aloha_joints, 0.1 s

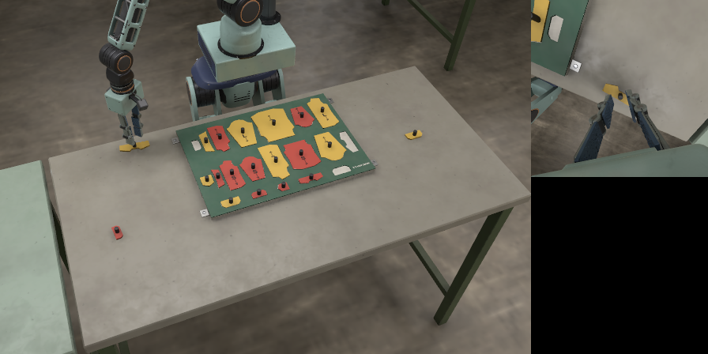R joints 73 31 7 115 -6 34 -104, 200 -402 48, 0 0 -100, 67 -74 0, 30. Torso joints 397. Base. Camera 1440 -466 1222, -61 24 -76, 35 94 2
[1.276, 0.543, 0.123, 2.016, -0.109, 0.588, -1.817, 0.22, 0.397, 0.000, 0.000, 0.000]

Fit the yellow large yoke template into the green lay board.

[1.283, 0.557, 0.116, 2.011, -0.117, 0.576, -1.824, 0.22, 0.397, 0.000, 0.000, 0.000]
